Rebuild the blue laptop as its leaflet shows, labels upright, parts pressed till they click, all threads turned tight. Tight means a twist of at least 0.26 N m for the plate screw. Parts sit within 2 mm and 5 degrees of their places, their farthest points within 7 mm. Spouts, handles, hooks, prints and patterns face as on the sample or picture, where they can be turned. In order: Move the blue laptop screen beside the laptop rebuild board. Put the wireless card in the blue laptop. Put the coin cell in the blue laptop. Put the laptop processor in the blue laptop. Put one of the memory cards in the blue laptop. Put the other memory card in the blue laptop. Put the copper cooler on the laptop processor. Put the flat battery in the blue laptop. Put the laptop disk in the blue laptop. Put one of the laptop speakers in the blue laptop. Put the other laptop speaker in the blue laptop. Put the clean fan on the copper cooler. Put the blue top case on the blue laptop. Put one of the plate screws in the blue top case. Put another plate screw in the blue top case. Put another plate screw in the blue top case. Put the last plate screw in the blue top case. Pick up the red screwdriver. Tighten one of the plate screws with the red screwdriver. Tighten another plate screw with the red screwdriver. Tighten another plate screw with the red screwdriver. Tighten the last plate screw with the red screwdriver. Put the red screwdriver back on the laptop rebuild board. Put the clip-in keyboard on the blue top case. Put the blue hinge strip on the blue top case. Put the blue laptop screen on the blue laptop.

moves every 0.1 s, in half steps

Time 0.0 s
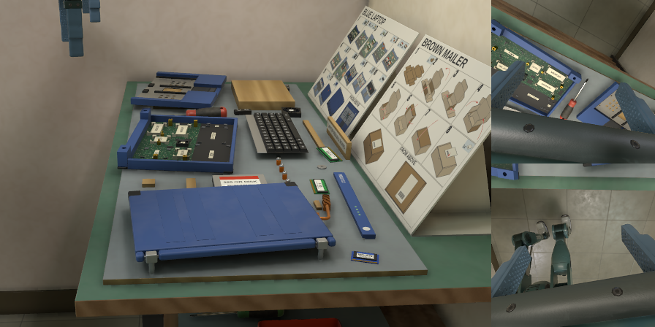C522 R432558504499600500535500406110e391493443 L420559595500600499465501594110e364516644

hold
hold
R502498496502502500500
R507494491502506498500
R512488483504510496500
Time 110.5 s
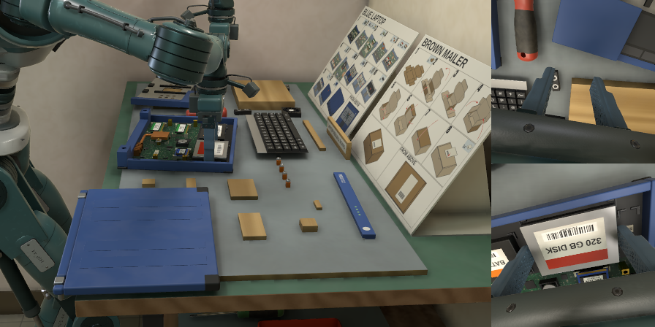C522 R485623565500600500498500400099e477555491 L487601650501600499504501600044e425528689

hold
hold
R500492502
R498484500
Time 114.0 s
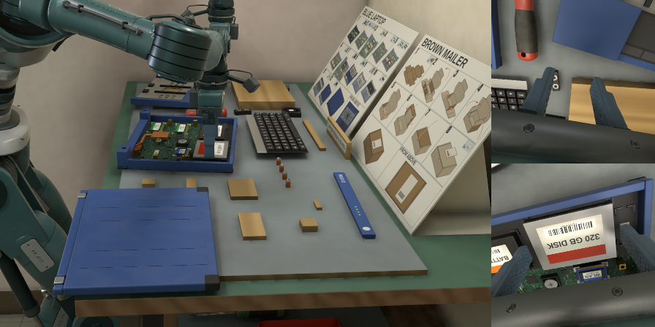C522 R485621565500600500498500400107e477554491 L487601650501600499504501600044e425528689

hold
R500500500500500500471
hold
hold
hold
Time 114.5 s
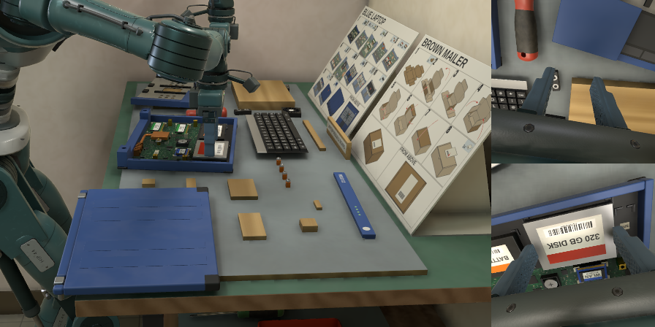C522 R485621565500600500498500400087e477554491 L487601650501600499504501600044e425528689

R500502500
R500506500
R500508500
R500510500
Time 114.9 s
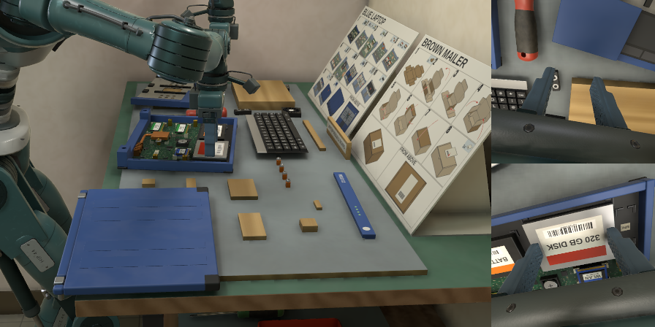C522 R485621565500600500498500400078e477554491 L487601650501600499504501600044e425528689

R500516500
R500524500
R500530500500500502500
R498536500
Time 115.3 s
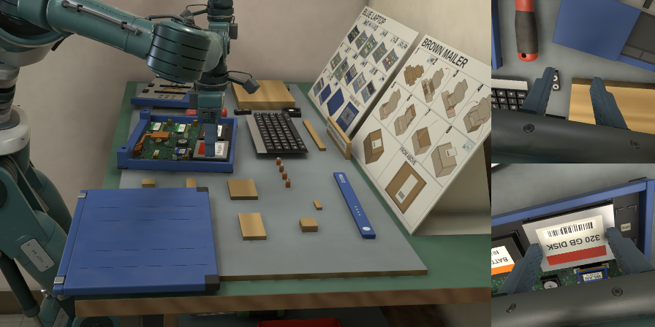C522 R485621565500600500498500400078e477554491 L487601650501600499504501600044e425528689

hold
hold
hold
R500516500 L492504517500476500512
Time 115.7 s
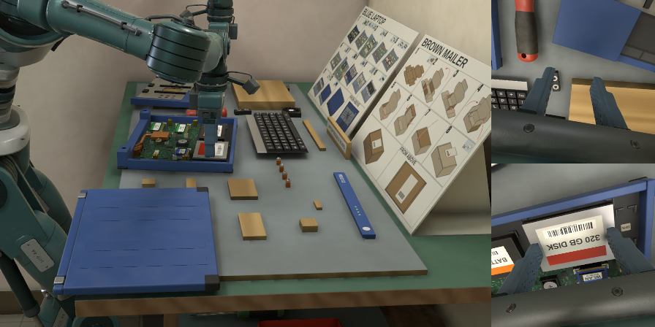C522 R485622565500600500498500400078e477554491 L487601650501600499502501600044e425528689

R500496500 L480506536500450500500
R500474500 L473506543500434500500
R502448498 L471504541500430500500
R517426496 L473504539500428500500
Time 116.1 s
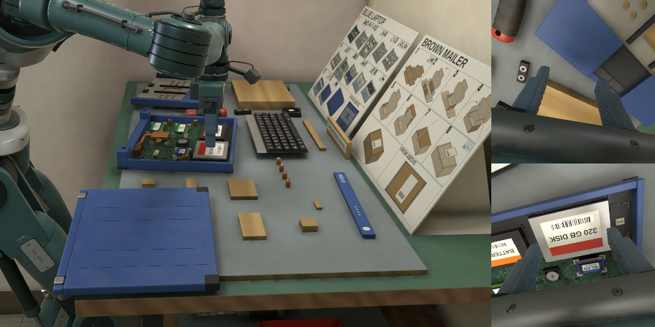C522 R486614564499600500498500400078e477552490 L481602659501600500455501589056e419528695

R539418492 L476506538500426500500e471494521
R566436487 L476506536500426502500e472492519
R582460483 L476506534500426502500e474496517
R576478484 L478504532500426500500e472494517
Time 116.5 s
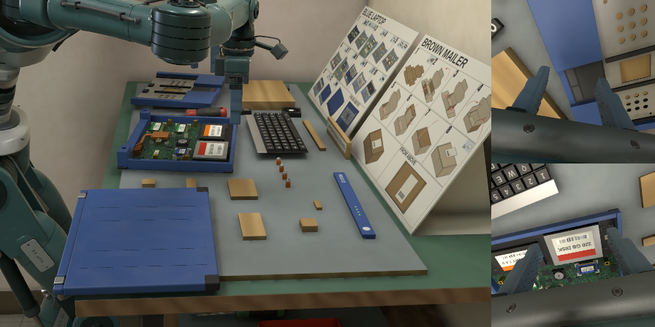C522 R500602562499600500498500400078e478547490 L476603667500600500415501553056e413527699

R555488490 L478504532500426500500
R529496495 L476504534500426500500
R510500499 L476506534500426500500
R502500500500500498500 L476506534500426500500
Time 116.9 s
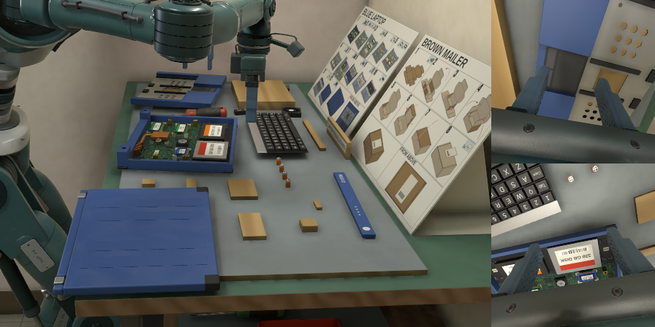C522 R506601561499600500498500400078e479546491 L471604674501600500400501501056e406526703

L476506536500426500500
L475506540500426500500e468498515
L473506541500428500500e466496514
L473506539500436500500
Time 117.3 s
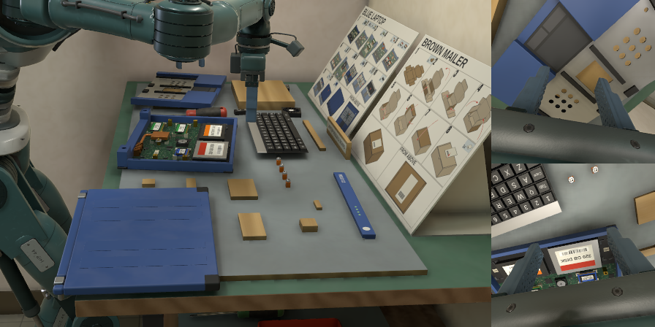C522 R506601561500600500498500400078e478546491 L465606682501600500414500449056e399526706

L476506536500446500500
L485502523500468500500
L493500507
hold
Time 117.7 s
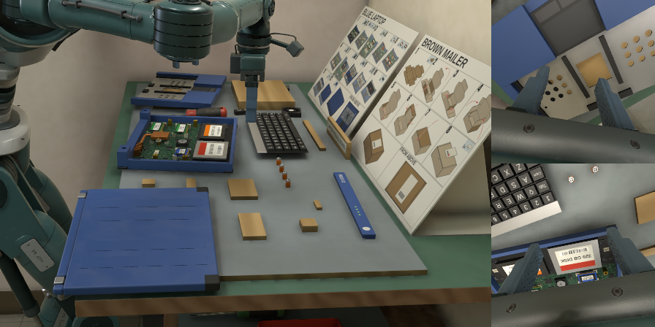C522 R506601561500600500498500400078e478546491 L462606686501600500425500433056e394527708

hold
B500500499
B500500492
B500500480
B500499465
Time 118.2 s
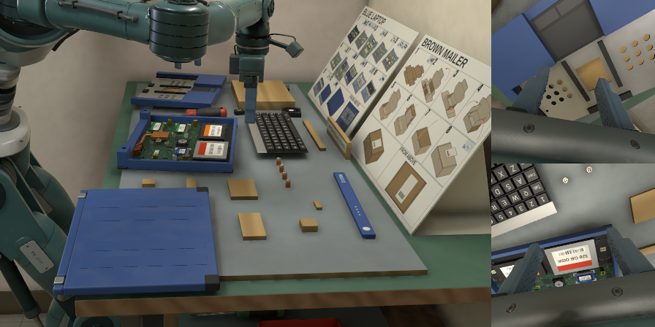C522 R505601558500600500496500400078e476546488 L465606684501600500423500436056e398527708

B500499451
B500499440
B500499433
B500499428
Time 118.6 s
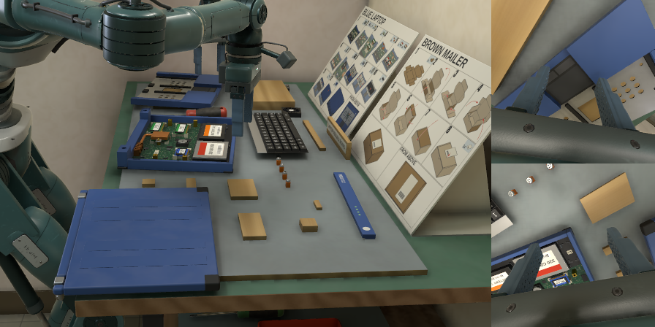C522 R500601536500600500479500402078e460546473 L482606667501600500414500449056e420527702

B499499426
B499499427
L500500500 B500498433
B500499441
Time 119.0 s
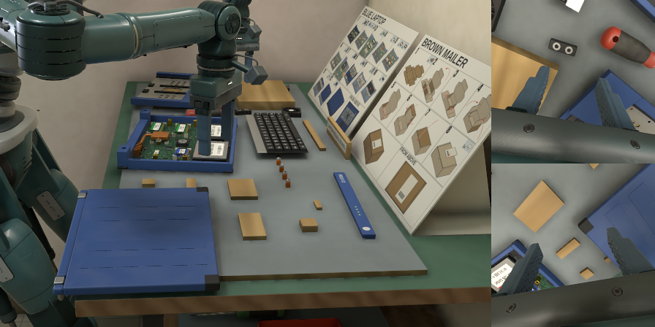C522 R489601511500600500458500409078e436546457 L499606643501600500405500469056e445527690

B500499452
B500500464
B500500478
hold
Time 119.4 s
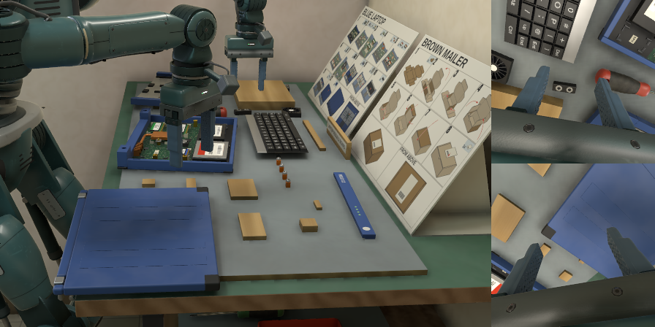C522 R480601498500600500448500414078e421546451 L505606628500600500402500480056e458527681

hold
hold
hold
L500500500
hold
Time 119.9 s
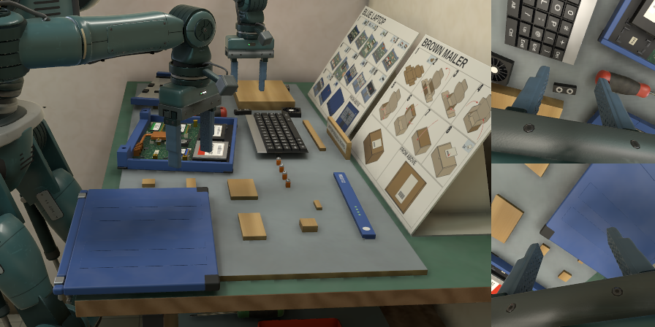C522 R480601498500600500448500414078e421546451 L505606628501600499402500480056e458527682

hold
L496502520
L493508544500498500500
L491518563
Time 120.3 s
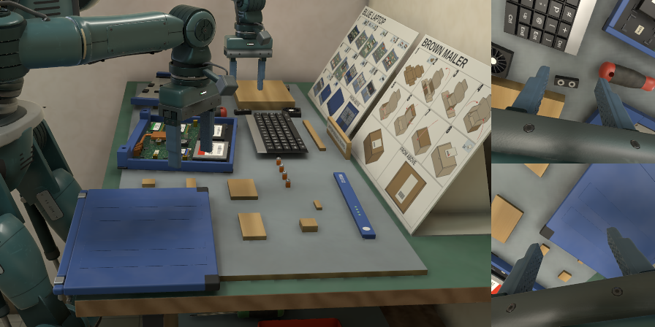C522 R480601498500600500448500414078e421546451 L504607634501600499402501480056e455528684

L490526567500496500500
L493534545
L496536518
L500526502
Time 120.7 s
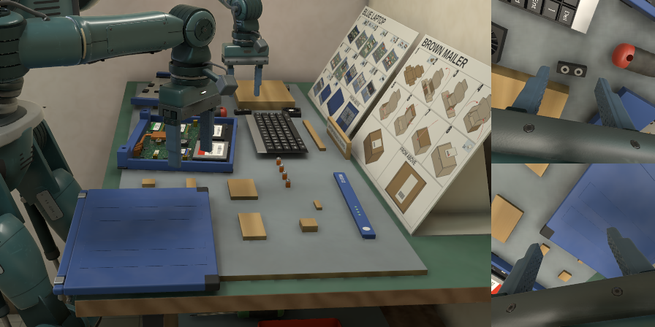C522 R480601498500600500448500414078e421546451 L503614642500600499402500478056e451532689

hold
hold
hold
L498514504500496500500
L497528510500494500500
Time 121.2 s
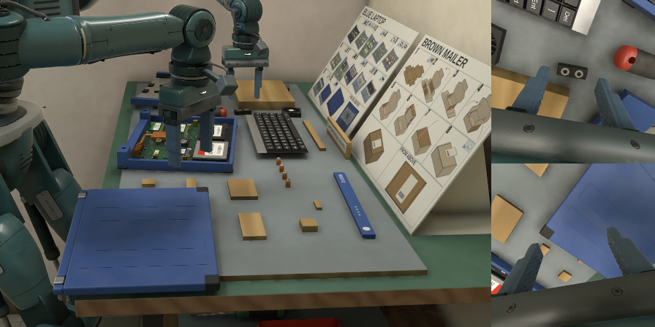C522 R480601498500600500448500414078e421546451 L503616642501600500403501477056e451532689

L497538512500494500500
L497536508
L498530504
L500522502e500516502
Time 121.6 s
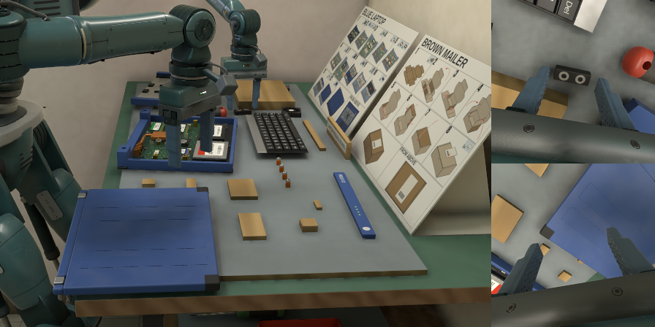C522 R480601498500600500448500414078e421546451 L502623644501600500403500474056e452535689

L500512500
L500504500
hold
L500500500500500500475
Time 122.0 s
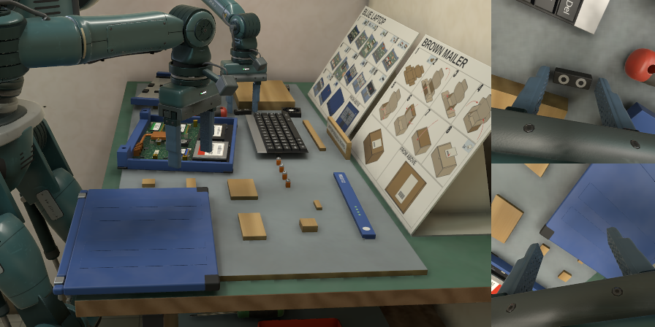C522 R480601498500600500448500414078e421545451 L502625644501600500403501474056e452537689

hold
hold
hold
hold
hold
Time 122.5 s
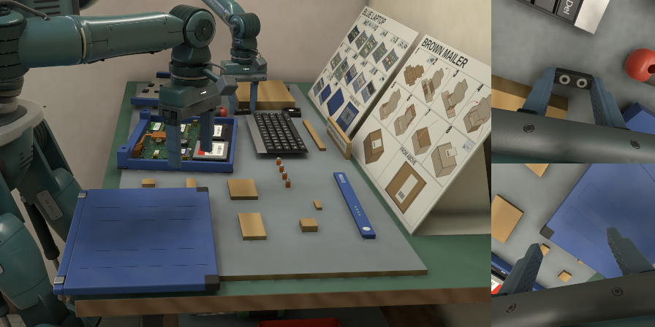C522 R480601498500600500448500414078e421545451 L502625644501600500403501474043e452537689

L500476500
L498450498
L493428487500504500500
L487420470500508500500
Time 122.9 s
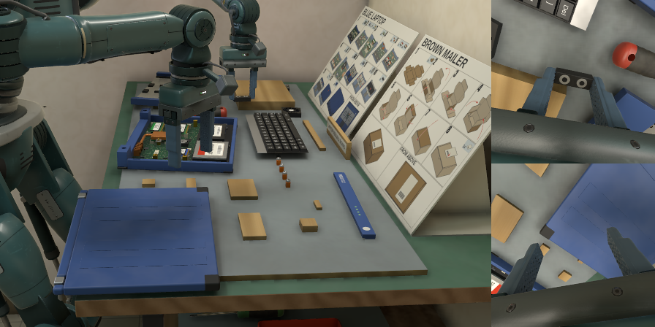C522 R480601498500600500448500414078e421545451 L501613642501600499403501476043e450534691

L472442443500514500500
L461472417500520500500e527480473
L454492404500522500500
L453502402500522502500
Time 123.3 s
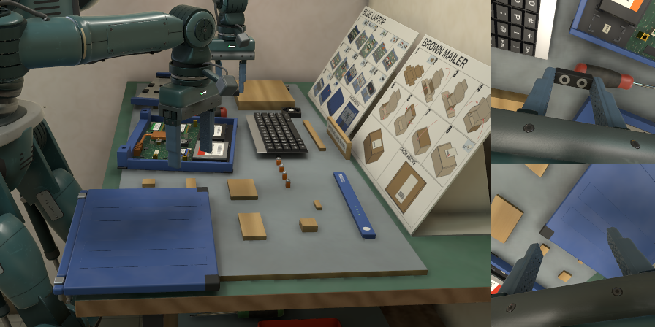C522 R480601498500600500448500414078e421545451 L493607625501600500400501490043e454530687

L457520413500520502500
L466536428500518500500
L481546458
L492544485498504500500e514512483
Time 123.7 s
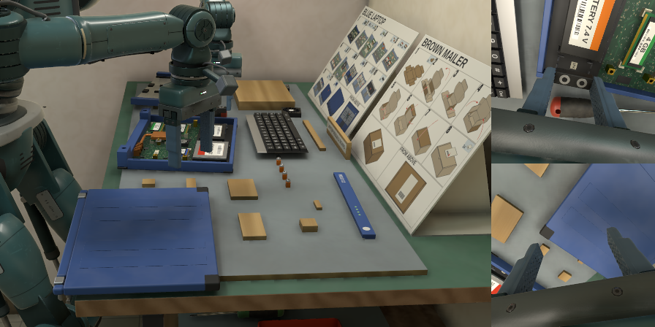C522 R480601498500600500448500414078e421545451 L487615612501600500400501500043e462532677

L498528500498502500500
L502510502
hold
hold
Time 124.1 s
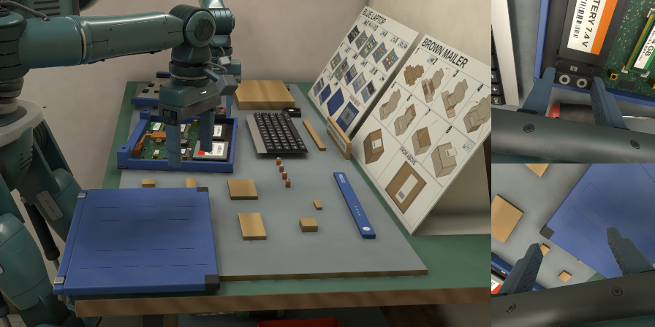C522 R480601498500600500448500414078e421546451 L487617612501600499400501501043e463532677

L500508502502500502500
L500516504
L500518504
L500516502
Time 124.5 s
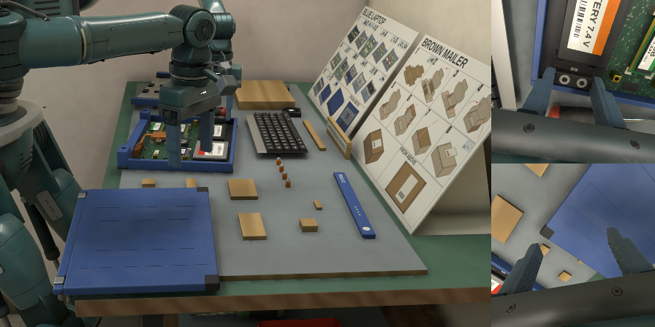C522 R480601498500600500448500414078e421546451 L487620613500600500400500501043e463534676

L500510500
hold
hold
L500502498
L500506498
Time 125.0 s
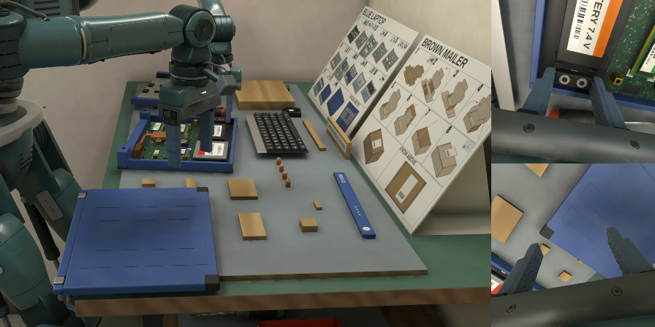C522 R480601498500600500448500414078e421546451 L487622612500600500400500501043e464534676

L500506498
L500506500
L500508500
L500512500
